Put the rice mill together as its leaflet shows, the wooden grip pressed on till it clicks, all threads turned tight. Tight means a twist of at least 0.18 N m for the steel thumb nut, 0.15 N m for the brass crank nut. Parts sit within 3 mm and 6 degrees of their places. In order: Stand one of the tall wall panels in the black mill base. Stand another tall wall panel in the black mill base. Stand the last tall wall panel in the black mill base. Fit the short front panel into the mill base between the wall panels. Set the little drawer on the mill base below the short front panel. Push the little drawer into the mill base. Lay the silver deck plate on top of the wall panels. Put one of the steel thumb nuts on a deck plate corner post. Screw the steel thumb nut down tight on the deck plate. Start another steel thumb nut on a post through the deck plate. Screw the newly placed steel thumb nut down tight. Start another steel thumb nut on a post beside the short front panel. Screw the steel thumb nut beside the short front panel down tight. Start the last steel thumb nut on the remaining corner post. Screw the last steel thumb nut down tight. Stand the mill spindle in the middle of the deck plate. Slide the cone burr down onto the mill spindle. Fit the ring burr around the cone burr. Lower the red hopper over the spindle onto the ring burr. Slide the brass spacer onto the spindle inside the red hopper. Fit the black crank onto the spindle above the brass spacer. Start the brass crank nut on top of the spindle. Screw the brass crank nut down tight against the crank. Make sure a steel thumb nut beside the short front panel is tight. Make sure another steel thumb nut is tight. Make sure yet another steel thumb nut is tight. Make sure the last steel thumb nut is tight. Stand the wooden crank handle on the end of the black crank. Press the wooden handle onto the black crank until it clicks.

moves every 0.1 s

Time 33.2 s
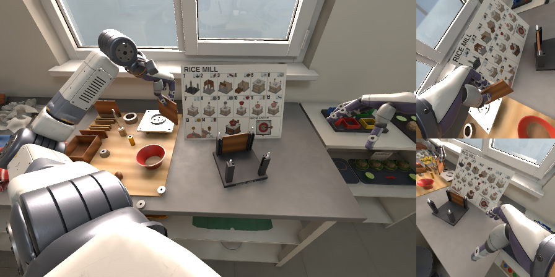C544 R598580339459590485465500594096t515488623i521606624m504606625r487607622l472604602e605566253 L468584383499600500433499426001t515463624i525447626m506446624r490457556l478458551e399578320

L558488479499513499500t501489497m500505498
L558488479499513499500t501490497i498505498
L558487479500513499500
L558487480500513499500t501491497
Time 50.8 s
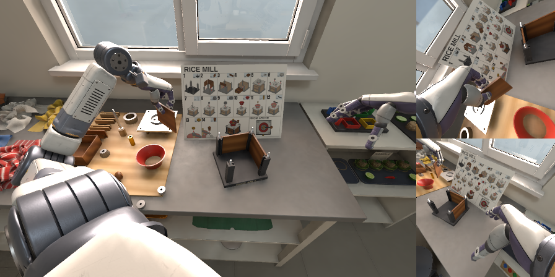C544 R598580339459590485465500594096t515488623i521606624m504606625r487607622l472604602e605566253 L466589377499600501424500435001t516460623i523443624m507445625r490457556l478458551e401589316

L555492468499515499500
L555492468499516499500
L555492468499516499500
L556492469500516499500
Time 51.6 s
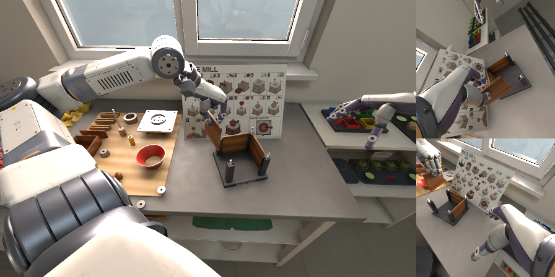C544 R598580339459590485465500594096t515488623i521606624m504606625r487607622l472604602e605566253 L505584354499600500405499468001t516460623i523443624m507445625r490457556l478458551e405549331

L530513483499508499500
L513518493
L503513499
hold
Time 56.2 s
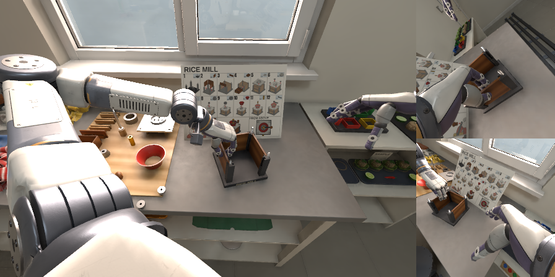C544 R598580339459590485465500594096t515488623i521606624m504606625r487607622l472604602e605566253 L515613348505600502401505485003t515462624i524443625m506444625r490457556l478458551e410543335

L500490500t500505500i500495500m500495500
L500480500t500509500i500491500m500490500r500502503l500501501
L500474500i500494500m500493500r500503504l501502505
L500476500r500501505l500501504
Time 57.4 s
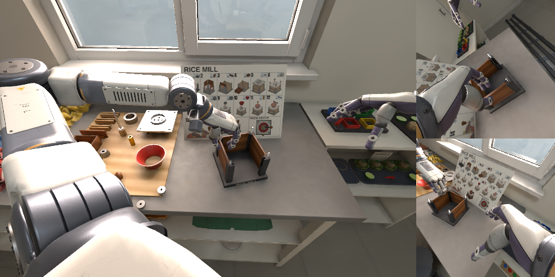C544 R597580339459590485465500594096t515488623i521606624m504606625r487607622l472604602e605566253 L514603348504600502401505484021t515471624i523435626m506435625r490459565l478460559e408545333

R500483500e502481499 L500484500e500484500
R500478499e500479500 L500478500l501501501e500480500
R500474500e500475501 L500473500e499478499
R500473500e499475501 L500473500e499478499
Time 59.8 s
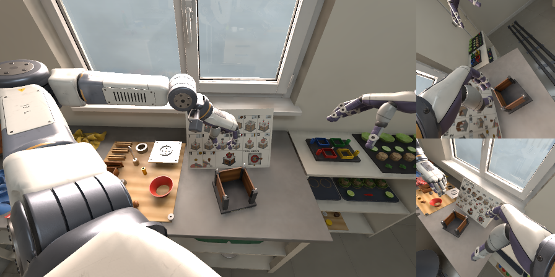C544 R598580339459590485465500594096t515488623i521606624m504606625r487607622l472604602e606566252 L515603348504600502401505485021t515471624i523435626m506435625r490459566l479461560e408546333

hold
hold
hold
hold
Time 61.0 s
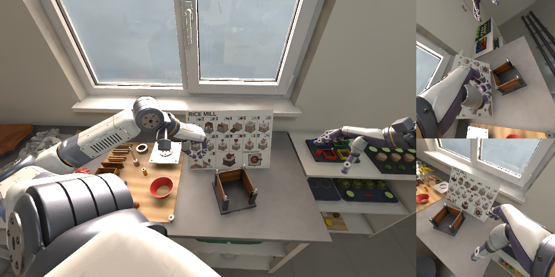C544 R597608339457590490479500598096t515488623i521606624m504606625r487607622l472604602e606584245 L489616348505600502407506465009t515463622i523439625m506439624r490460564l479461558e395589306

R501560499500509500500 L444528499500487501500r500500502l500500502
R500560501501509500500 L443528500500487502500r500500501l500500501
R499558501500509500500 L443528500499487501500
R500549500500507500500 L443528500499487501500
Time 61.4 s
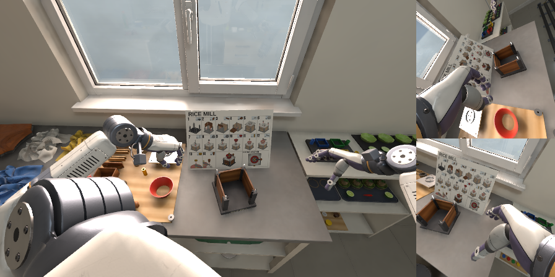C544 R597631339456590496491500600096t515488623i521606624m504606625r487607622l472604602e603596240 L467627348504600502414505449019t515470624i523436626m506436625r490460566l478461560e392598280

R500536499500505500500 L444527500500487501500e504510446
R500520500 L445526502500487501500e507510454
L445526504500487501500e513515462
L445525508499486501500e517518471
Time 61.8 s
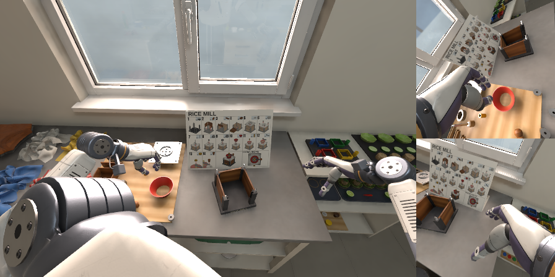C544 R597638340456590497494500600096t515488623i521606624m504606625r487607622l472604602e601600238 L446637349503600502424504435019t515470624i523436626m506436625r490460566l478461560e394602261

L444525512499485501500e515516481
L446523516499484501500
L446521520500483501500
L447518525500483501500
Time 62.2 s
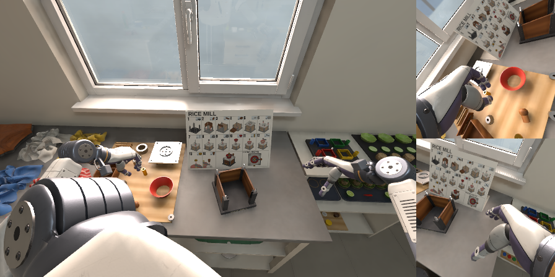C544 R597638339456590497494500600096t515488623i521606624m504606625r487607622l472604602e601600238 L425645355502600502440503420019t515470624i523436626m506436625r490460566l478461560e398607256

L448517529500482501500
L449516533500482501500
R500500500 L451515536500481501500
L453513538499482501500
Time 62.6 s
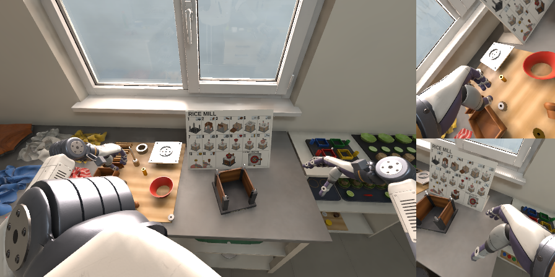C544 R597638339456590497494500600096t515488623i521606624m504606625r487607622l472604602e601600238 L405652368502600501461502408019t515470624i523436626m506436625r490460566l478461560e398608263

L454511539499481501500
L454511541500481501500
L455512541500481501500
L458517538500483501500
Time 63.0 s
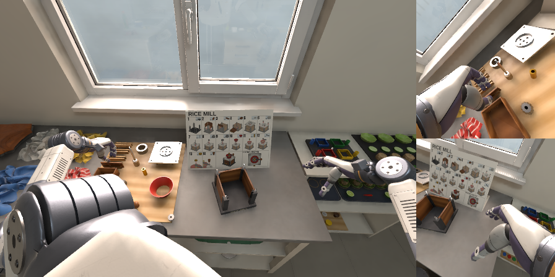C544 R597638339456590497494500600096t515488623i521606624m504606625r487607622l472604602e601600238 L388656383501600500484500401019t515470624i523436626m506436625r490460566l478461560e398608278

L464524533500485501500
L477529522500490501500
L490529510
L499519502
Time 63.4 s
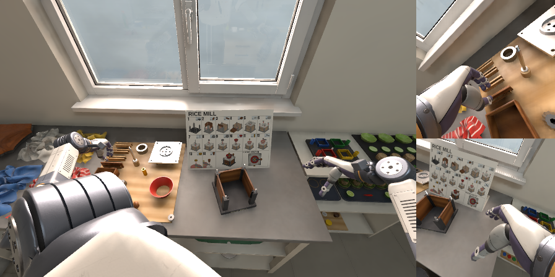C544 R597638339456590497494500600096t515488623i521606624m504606625r487607622l472604602e601600238 L380667390501600500495500400019t515470624i523436626m506436625r490460566l478461560e401608288

L501509500
hold
L500500500
hold
hold
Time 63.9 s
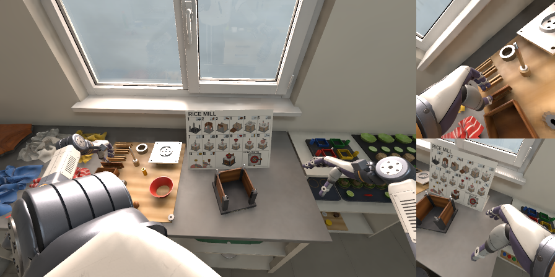C544 R597638339456590497494500600096t515488623i521606624m504606625r487607622l472604602e601600238 L380668390500600500495500400019t515470624i523436626m506436625r490460566l478461560e402609289

L499507499
L499515499501499500500
L499521499
L500521500
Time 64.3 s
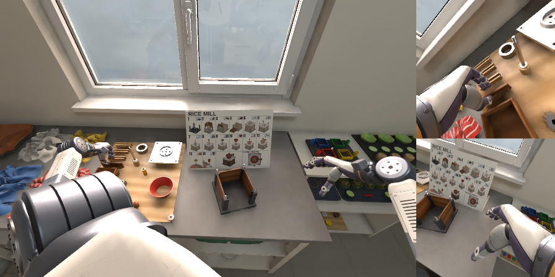C544 R597638339456590497494500600096t515488623i521606624m504606625r487607622l472604602e601600238 L380672390500600501496501400019t515470624i523436626m506436625r490460566l478461560e403611290

L500517500
L500513500
L500507500
hold
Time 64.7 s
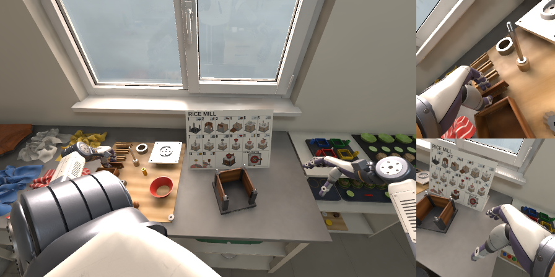C544 R597638339456590497494500600096t515488623i521606624m504606625r487607622l472604602e601600238 L380678390500600501496501400019t515470624i523436626m506436625r490460566l478461560e405612291

hold
hold
Lt500495500i500506500m500505500
hold
Li500507499m500506499
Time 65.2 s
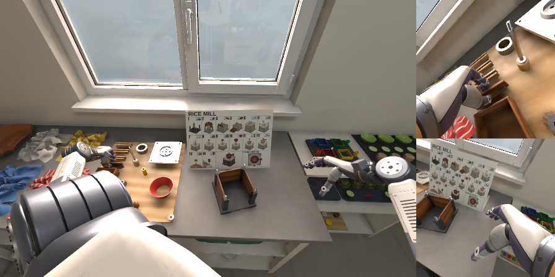C544 R597638339456590497494500600096t515488623i521606624m504606625r487607622l472604602e601600238 L380678390500600501496501400011t515466624i524441626m506440626r490460566l478461560e405612291

Lt500496500i500505499m500505499
Li500503500m500504500
Lt501500500i499500500m500501500
Lt501494498i499503499m500504498r500500499l501500499
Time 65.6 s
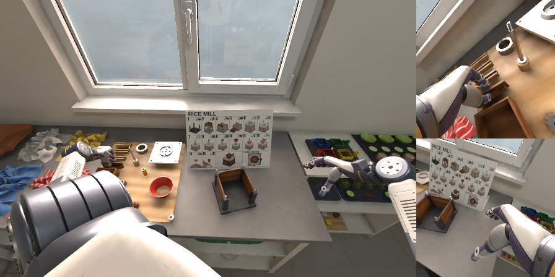C544 R597638339456590497494500600096t515488623i521606624m504606625r487607622l472604602e601600238 L380678390500600501496501400006t515464624i523444625m506442626r490460566l478461560e405612291

Lt502486495i499507497m499507496r500500497l501500497
Lt502481492i499509496m499510495
Lt502483493r500500497l501500497
Lr500500497l501500497
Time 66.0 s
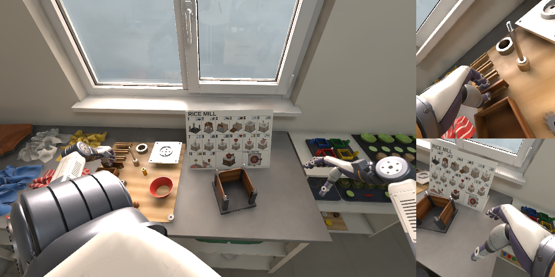C544 R597638339456590497494500600096t515488623i521606624m504606625r487607622l472604602e601600238 L379678390500600501496501400002t515460623i524444625m506442626r490460563l479461556e405612291

Lr500500497
Lr500500497l500500498
Lr500500497l500500498
hold
L500499500
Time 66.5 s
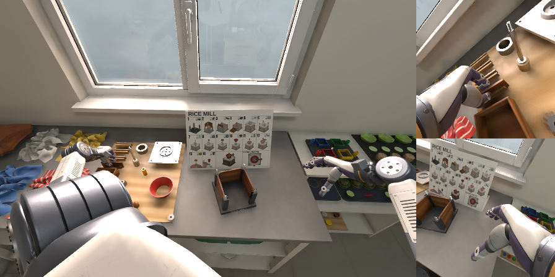C544 R597638339456590497494500600096t515488623i521606624m504606625r487607622l472604602e601600238 L380678390500600501496501400002t515460623i524444625m506442626r491460559l479461553e405612291

L500487500r499499498l500499499
L500471500
L502452499t502484493i498510496l500499499
L506443497
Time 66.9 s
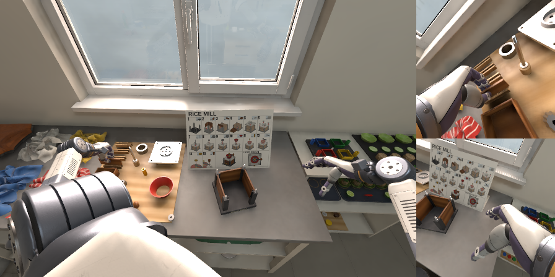C544 R597638339456590497494500600096t515488623i521606624m504606625r487607622l472604602e601600238 L380669389500600501496501400001t515460623i524444625m506444624r490460557l479460552e402610288

L518445494500499500500t502484494r500498499l500499499
L532455490499498500500
L547472484499498500500
L555484481500497500500
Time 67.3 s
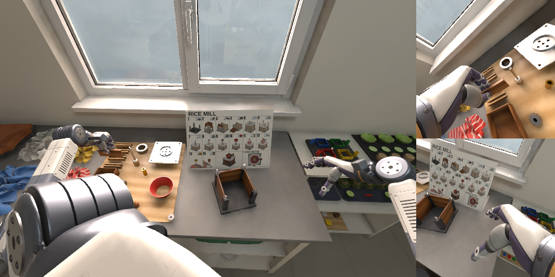C544 R597638339456590497494500600096t515488623i521606624m504606625r487607622l472604602e601600238 L390651386500600501498501400001t515460623i524444625m506444624r490458556l478459551e399608280

L560493479500497499500
L560495479500497499500
L560496480499498499500
L560497480499497500500
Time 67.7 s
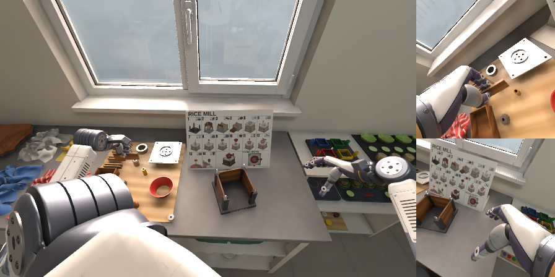C544 R597638339456590497494500600096t515488623i521606624m504606625r487607622l472604602e601600238 L413649378500600501502501400001t515460623i524444625m506444624r490458556l478459551e403614273

L560496480500497500500
L560496480500497500500
R500500500500501500500 L559495480500498499500
L560496480499498499500t502483493m500507497r500499500l500499500
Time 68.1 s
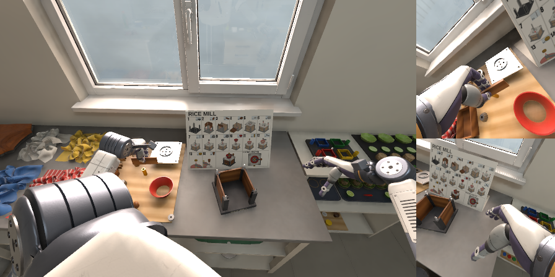C544 R597638339456590497494500600096t515488623i521606624m504606625r487607622l472604602e601600238 L436647370500600501506501400001t515460623i524444625m506444624r490458556l478459551e410620270

L559496480499497499500
L560496479500497500500
L560496479500497500500
L560496479500497500500
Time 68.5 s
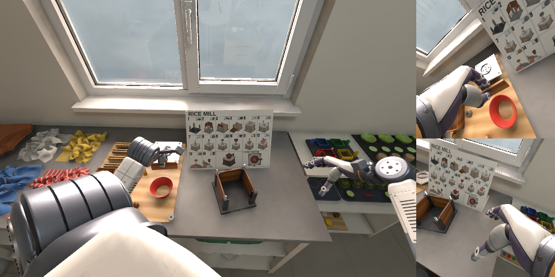C544 R597638339456590497495500600096t515488623i521606624m504606625r487607622l472604602e601600238 L459646362500600501510501400001t515460623i524444625m507443625r490457556l478458551e420627271

L559496480499497500500
L560496480499497499500
L559496480
L559496480500498500500e540513512
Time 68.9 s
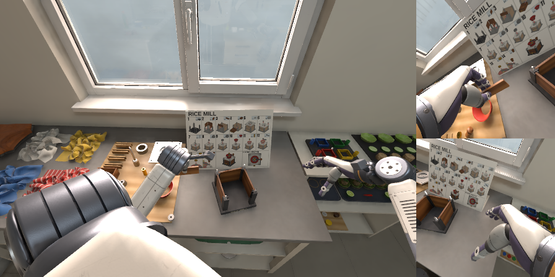C544 R597638339456590498495500600096t515488623i521606624m504606625r487607622l472604602e601600238 L478644355500600501514501401001t515460623i524444625m507443625r490457556l478458551e434633275

L559496479500497500500e542511512
L560496479500497500500
L560496479499497500500
L560496480499497500500
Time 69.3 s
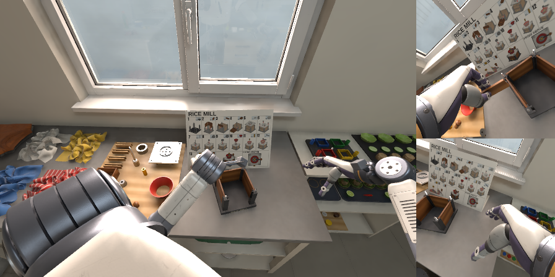C544 R597638339456590498495500600096t515488623i521606624m504606625r487607622l472604602e601600238 L504642346500600501518501402001t515460623i524444625m507443625r490457556l478458551e451637278

L560496480499497499500
L558498480500498499500
L554506481500498499500e539498498
L545516484500498500500
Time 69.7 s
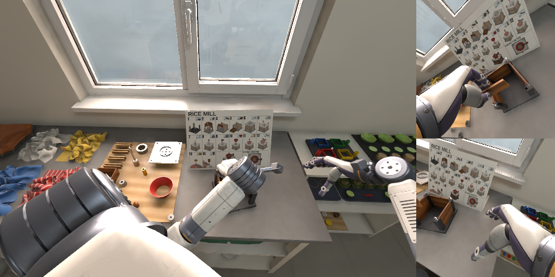C544 R597638339456590498495500600096t515488623i521606624m504606625r487607622l472604602e601600238 L526642338500600501521501402001t515460623i524444625m507443625r490457556l478458551e470638279

L528525491
R500500500 L511527496
L501520499
hold
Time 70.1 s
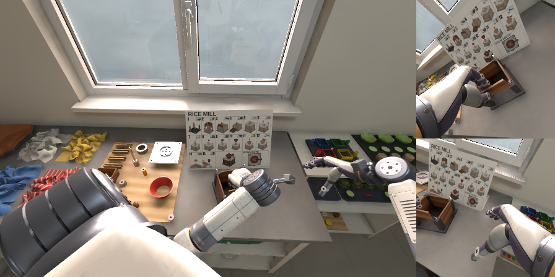C544 R597638339456590498495500600096t515488623i521606624m504606625r487607622l472604602e601600238 L534651336500600501522500403001t515460623i524444625m507443625r490457556l478458551e472638275

hold
hold
hold
L499501501502498501500
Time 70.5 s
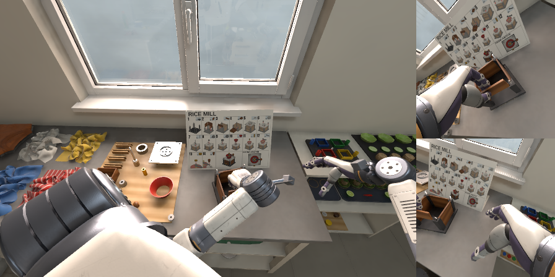C544 R597638339456590498495500600096t515488623i521606624m504606625r487607622l472604602e601600238 L533651336500600500522500403001t515460623i524444625m507443625r490457556l478458551e472638275

L499502502504497501500
L499504502
L500505501502499501500
L500506500
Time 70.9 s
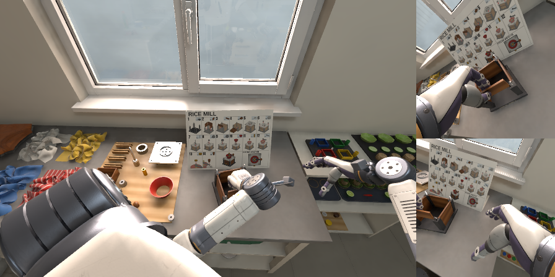C544 R597638339456590498495500600096t515488623i521606624m504606625r487607622l472604602e601600238 L533653336499600504525504403001t515460623i524444625m507443625r490457556l478458551e471638275

L501507500
L500507500t503483493m499506498
L500506500
L500504500
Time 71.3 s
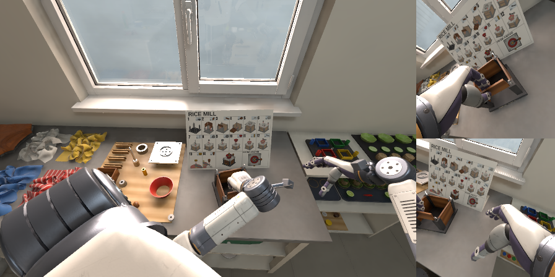C544 R597638339456590498495500600096t515488623i521606624m504606625r487607622l472604602e601600238 L533655336498600505525505403001t515460623i524444625m506443625r490457556l478458551e471638274

hold
hold
hold
L500497500
L500493500
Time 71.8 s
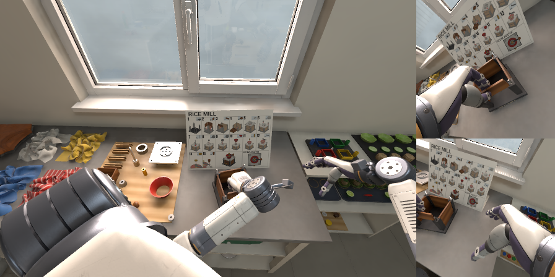C544 R597638339456590498495500600096t515488623i521606624m504606625r487607622l472604602e601600238 L533655336499600505525505403001t516460623i524444625m506443625r490457556l478458551e471638274

L500490500
L500490500
L500493500
hold
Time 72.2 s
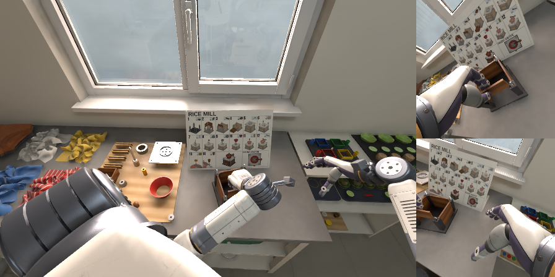C544 R597638339456590498495500600096t515488623i521606624m504606625r487607622l472604602e601600238 L533652336499600505525505403001t516460623i524444625m506443625r490457556l478458551e472638275

hold
hold
L500502500500499502500
L501503499501499504500
hold
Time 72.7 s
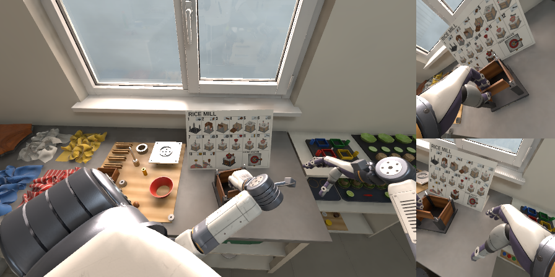C544 R597638339456590498495500600096t515488623i521606624m504606625r487607622l472604602e601600238 L533653336495600505526506404001t516460623i524444625m506443625r490457556l478458551e473638275

hold
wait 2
L499503500
L499506500500500501500
L499508500
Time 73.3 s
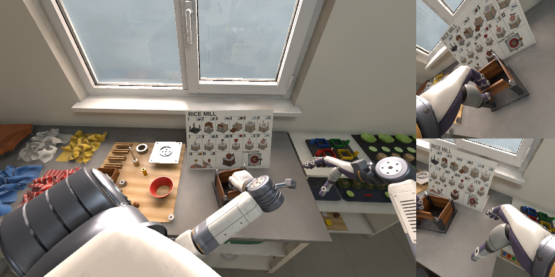C544 R597638339456590498495500600096t515488623i521606624m504606625r487607622l472604602e601600238 L533654336495600505526507404001t516460623i524444625m506443625r490457556l478458551e473638275

L500508501
hold
L500503500
hold
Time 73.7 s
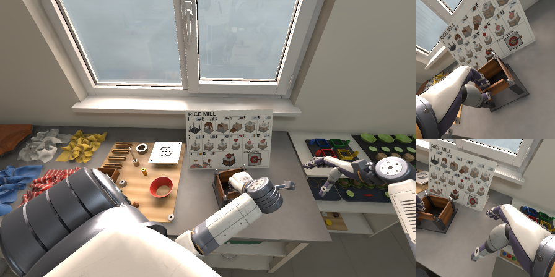C544 R597638339456590498495500600096t515488623i521606624m504606625r487607622l472604602e601600238 L533656336494600505526507404001t516459623i524444625m506443626r490457556l478458551e472638275

hold
hold
L500508499502500500500e494501500
L500516498505500500500e490501498
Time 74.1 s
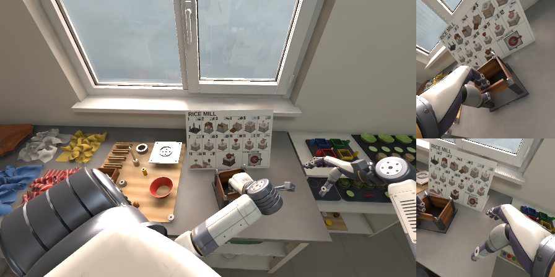C544 R597638339456590498495500600096t515488623i521606624m504606625r487607622l472604602e601600238 L533657336494600506526507404001t516459623i524444625m506443626r490457556l478458551e472638275

L499519498505500500500
L500515498504500500500
L500512499
L500509500
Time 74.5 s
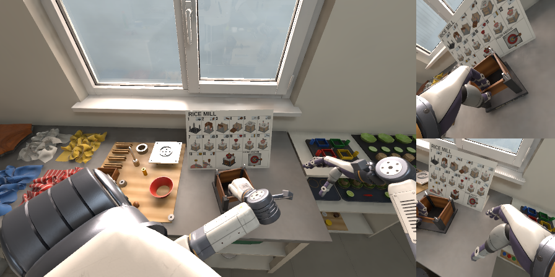C544 R597638339456590498495500600096t515488623i521606624m504606625r487607622l472604602e601600238 L533663336494599512526513404001t516459623i524444625m506443626r490457556l478458551e468639273

L500506500
hold
hold
Lt502487495i498508498m500505498
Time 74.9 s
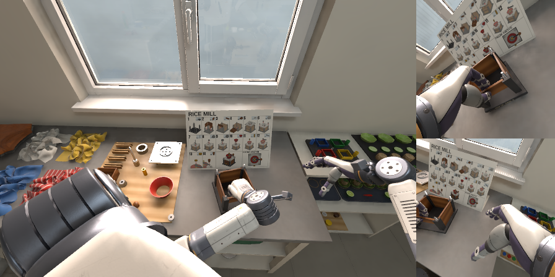C544 R597638339456590498495500600096t515488623i521606624m504606625r487607622l472604602e601600238 L533664336494599512526513404001t516459623i524444625m506443626r490457556l478458551e468639273

Lt500496498i499503499m500502499
Lt500501500i500499500m500499500
L500499500t500503500i500497499m500497500
L500492500t500505500i500495500m500495500
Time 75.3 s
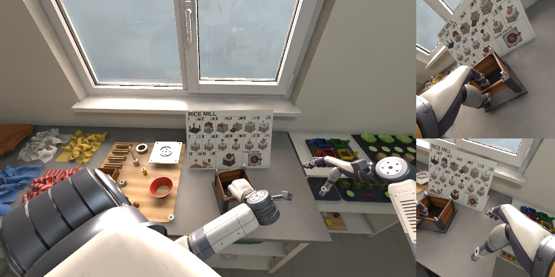C544 R597638339456590498495500600096t515488623i521606624m504606625r487607622l472604602e601600238 L533664336494599511526513404006t515462623i524442625m506441626r490457556l478458551e468639273

L500482500t500508501i500493500m500493500r500501502l501502502
L500472501t500507501m500495499r500502506l500501503
L500467501t500505501i500497500r500501504l501502505
L501470500r500501503l500501503
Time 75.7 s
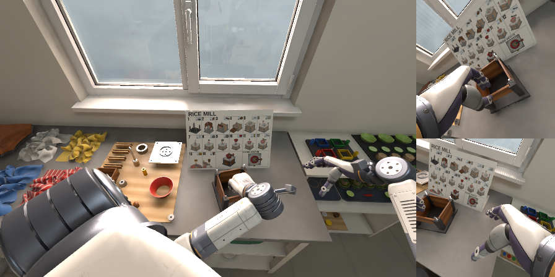C544 R597638339456590498495500600096t515488623i521606624m504606625r487607622l472604602e601600238 L533654336494599512526513404019t515469624i524436625m506435625r490459561l478460555e470638274

L500478500m500501500r500500502l501502503
L500488500l501501503
Lr500500502
Lr500500502
Lr500500502l500500501
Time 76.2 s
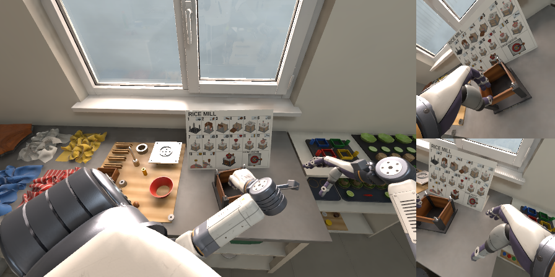C544 R597638339456590498495500600096t515488623i521606624m504606625r487607622l472604602e601600238 L533649336494599511526513404019t515470624i524436625m506436625r490459564l479461558e473638275

Lr500500502l500500501
B502498504
Lr500501501 B507492516
B514484534
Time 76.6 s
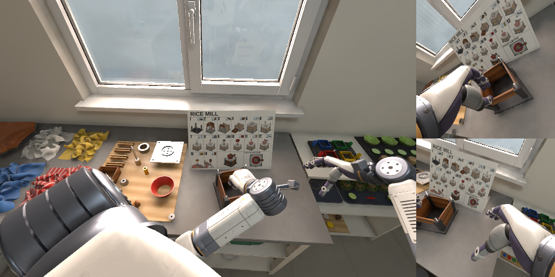C544 R598637339457590498495500600096t515488623i521606624m504606625r487607622l472604602e601600237 L534649336494599512526513404019t515470624i524436625m506436625r490460566l479461559e473638276

L502501501 B521475551
R503502502 B525468562
B526464568
B524463569
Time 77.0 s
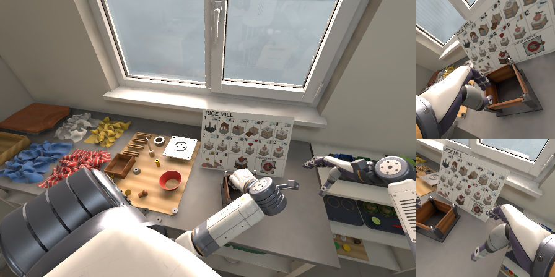C544 R597638340456590497495500600096t515488623i521606624m504606625r487607622l472604602e598600236 L533649336494599511526513404019t515470624i524436625m506436625r490460566l479461559e471638276

B520464564
B516469554
B511477540
B505488523
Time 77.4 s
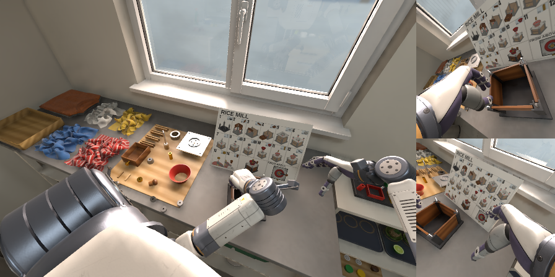C544 R597638340456590497494500600096t515488623i521606624m504606625r487607622l472604602e600600238 L533649336494599511526513404019t515470624i524436625m506436625r490460566l479461559e472638275

R499500500
hold
hold
hold
